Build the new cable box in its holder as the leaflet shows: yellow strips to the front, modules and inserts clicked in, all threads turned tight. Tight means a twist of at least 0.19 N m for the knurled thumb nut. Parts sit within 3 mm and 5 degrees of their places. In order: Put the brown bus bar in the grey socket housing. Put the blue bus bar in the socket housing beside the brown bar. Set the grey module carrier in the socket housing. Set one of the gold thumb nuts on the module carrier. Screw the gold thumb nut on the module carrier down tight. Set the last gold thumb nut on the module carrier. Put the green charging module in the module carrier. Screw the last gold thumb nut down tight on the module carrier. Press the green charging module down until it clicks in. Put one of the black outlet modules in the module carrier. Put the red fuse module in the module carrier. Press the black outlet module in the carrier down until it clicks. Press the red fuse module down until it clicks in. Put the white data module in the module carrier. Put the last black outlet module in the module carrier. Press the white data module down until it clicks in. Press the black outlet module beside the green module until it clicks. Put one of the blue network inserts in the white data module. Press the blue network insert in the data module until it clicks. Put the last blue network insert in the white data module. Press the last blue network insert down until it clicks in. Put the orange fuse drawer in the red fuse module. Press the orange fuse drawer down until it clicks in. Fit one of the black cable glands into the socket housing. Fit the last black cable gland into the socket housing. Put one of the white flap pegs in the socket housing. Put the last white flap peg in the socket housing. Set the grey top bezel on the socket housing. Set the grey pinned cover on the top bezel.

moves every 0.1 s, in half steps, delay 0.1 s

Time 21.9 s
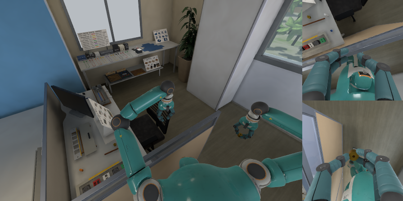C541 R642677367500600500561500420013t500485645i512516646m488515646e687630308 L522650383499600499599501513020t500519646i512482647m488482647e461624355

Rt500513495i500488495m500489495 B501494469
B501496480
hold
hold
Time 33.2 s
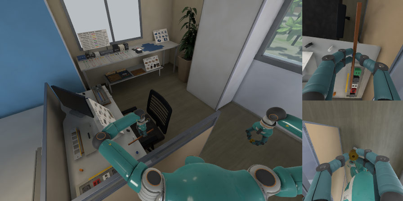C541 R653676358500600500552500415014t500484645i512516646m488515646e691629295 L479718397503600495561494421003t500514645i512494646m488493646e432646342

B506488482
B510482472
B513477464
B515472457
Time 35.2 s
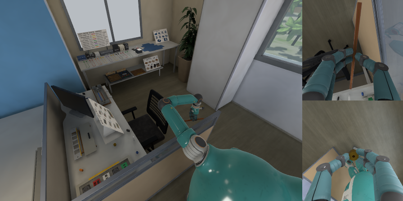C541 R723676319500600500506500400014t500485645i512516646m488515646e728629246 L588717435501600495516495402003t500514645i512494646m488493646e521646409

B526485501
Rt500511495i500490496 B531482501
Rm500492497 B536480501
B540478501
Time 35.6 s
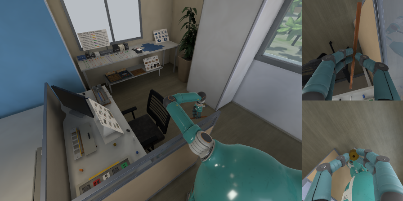C541 R734676327500600500506500400014t500485645i512517646m488515646e739629254 L599718442501600495517494402003t500514645i512494646m488493646e531646416

Ri500489496 B545475501
L502500501 B549472502
B553470502
B556469502
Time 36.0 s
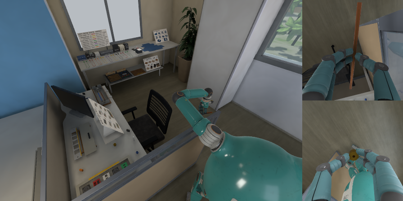C541 R753676340500600500507500400014t500485645i512516646m488515646e758629267 L617718455501600494517494402003t500514645i512494646m488493646e549646428

B558468502
B559467502
B560466502
B561466503
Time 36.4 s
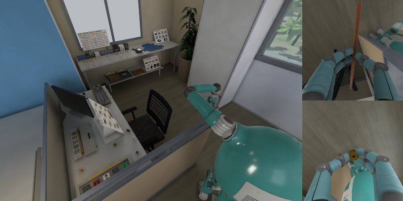C541 R777676358500600500507500400014t500485645i512516646m488515646e782629284 L640718472501600494518494402003t500514645i512494646m488493646e573646444

B562466503
B562465502
B560466502
B559467502
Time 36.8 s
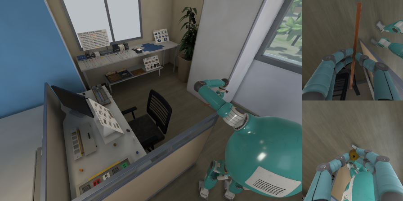C541 R803676377500600500508500400014t500485645i512516646m488515646e809629303 L665718490501600494519494402003t500514645i512494646m488493646e598646462

B557468502
B555469502
B551472502
B547474502
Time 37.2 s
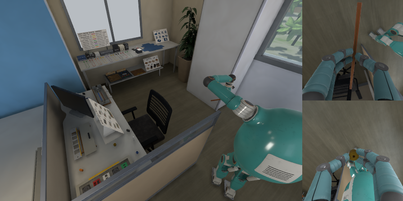C541 R827676394500600500509500400014t500485645i512516646m488515646e833629321 L688718506501600494519494402003t500514645i512494646m488493646e621646478

B542476502
B539478501
B534481501
B529484501
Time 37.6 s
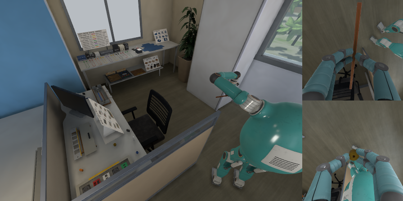C541 R845676408500600500509500400014t500485645i512516646m488515646e851629335 L706718519501600494520494402003t500514645i512494646m488493646e639646491

Lt500489495i500506497m500507497 B523487501
B517490501
B512493501
B506497500
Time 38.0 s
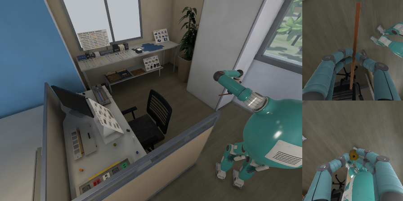C541 R855677416500600500509500400014t500485645i512516646m488515646e861629342 L715718527501600494520494402003t500514645i512493646m488493646e648646498

B503500501
B504502504
B509504507
B514506511
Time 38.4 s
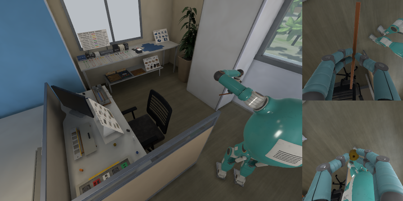C541 R856676418500600500510500401014t500485645i512516646m488515646e863629345 L716717528501600495521494402003t500513645i512493646m488493646e649646499

B519508515
B523510519
B527513523
Rm500491496 B531515526
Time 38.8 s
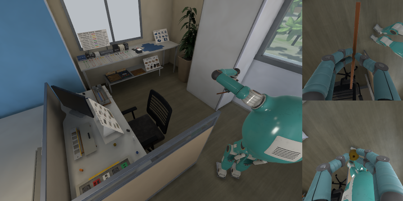C541 R855677432500600500514500401014t500485645i512516646m488515646e865629359 L710718536501600495525494403003t500513645i512493646m488493646e644646504

B534516529
B538518532
B542520535
B545521538
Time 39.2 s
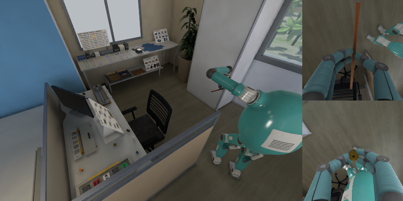C541 R850676459500600500523500403014t500485645i512516646m488515646e867629387 L697717549502600495533495406003t500513645i512493646m488493646e634646512

B548523541
B551525543
B554526545
B556527547
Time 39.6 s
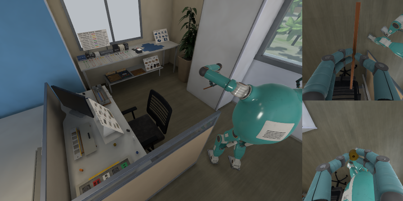C541 R841676496500600500535500406014t500485645i512516646m488515646e866629427 L677717567502600495545495411003t500513645i512493646m488493646e620646521

B559529550
B561530552
B562531553
B563532554
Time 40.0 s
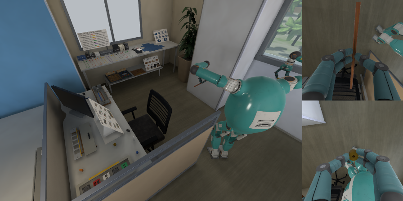C541 R822676540500600500549500413014t500485645i512516646m488515646e858629475 L650717584503600495558495419003t500513645i512493646m488493646e600646531

B564532554
B565532555
B566533556
B566533556
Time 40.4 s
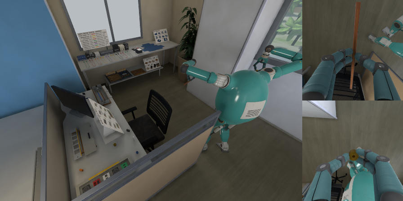C541 R794676584500600500563500422014t500485645i512516646m488515646e840629527 L617717599504600496571495430003t500513645i512493646m488493646e577646538

B566533556
B564532555
B564532554
B563531553
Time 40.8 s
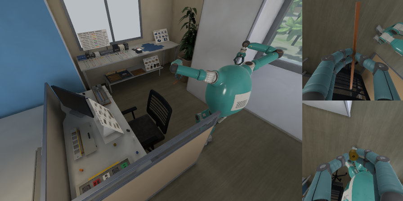C541 R758677624500600500576500434014t500485645i512516646m488515646e814629575 L581718608505600497582494443003t500513645i512493646m488493646e552646540

B561530552
B560529551
B558529550
B555528547
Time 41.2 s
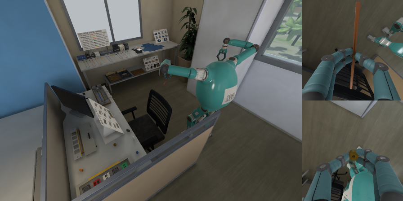C541 R719676655500600500585500448014t500485645i512516646m488515646e781629616 L546718610505600498590494457003t500513645i512493646m488493646e529646539

B554526546
B551524543
B549523541
B545522537
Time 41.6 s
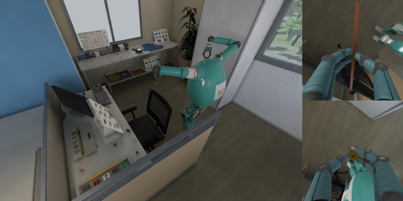C541 R680676676500600500592500460014t500485645i512516646m488515646e748629647 L516718608505600498595494470003t500513645i512493646m488493646e509646535

B542520535
B538518532
B534516529
B530514526
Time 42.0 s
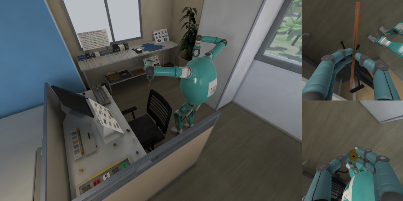C541 R649676689500600500596500471014t500485645i512516646m488515646e719629667 L493718603506600499598494481003t500513645i512493646m488493646e494646530

B527512522
B523510519
B518508515
B513506511
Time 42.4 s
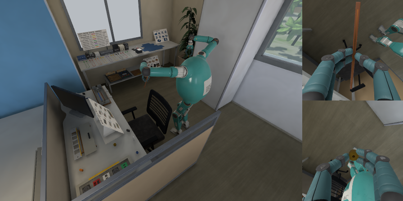C541 R628676695500600500597500477014t500485645i512516646m488515646e700629679 L479718599506600499599494488003t500513645i512493646m488493646e485646526

B509504507
B505502504
B503500503
B505498504
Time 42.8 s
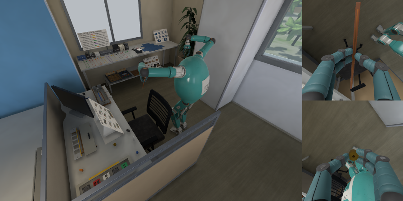C541 R621676697500600500598500480014t500485645i512516646m488515646e693629682 L474718597506600499599494490003t500513645i512493646m488493646e482646524

B510497508
B515496513
B521494518
B526492521
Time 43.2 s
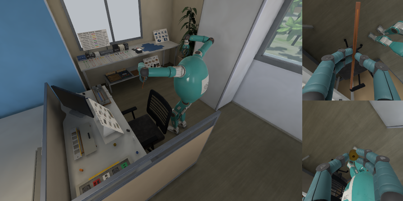C541 R616676701500600500598500482014t500485645i512516646m488515646e688629688 L472717597505600500600495493003t500513645i512493646m488493646e481646525

B530491525
B534490529
B539489533
B543488536
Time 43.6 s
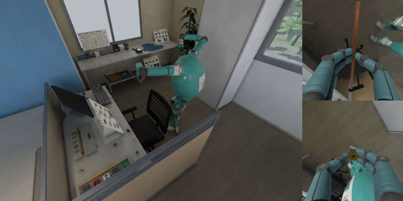C541 R599676713500600500599500490014t500485645i512516646m488515646e672629705 L463717598505600500600495500003t500513645i512493646m488493646e478646527

Rt500509497i500491497m500494498 B548487540
B551486543
B554485546
B557484548
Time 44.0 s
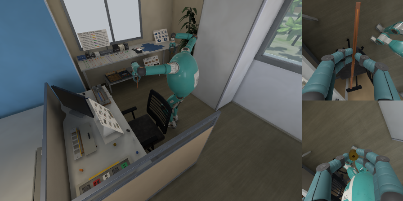C541 R570676729500600500600500502014t500484645i512516646m488515646e644629730 L449717598505600501599495513003t500513645i512493646m488493646e473646529

B561484551
B563483554
B564483555
B567482557
